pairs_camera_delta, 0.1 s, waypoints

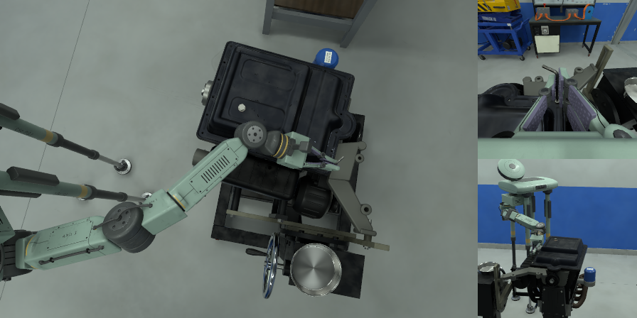R 251 15 874, 91 30 29, -26 95 -16, 4. Camera 1885, 0 -17 -99

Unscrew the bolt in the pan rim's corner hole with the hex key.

position x=+0 y=+1 z=+2 rotation rx=+0.2 ry=+0.0 rz=+0.1 grip=-4
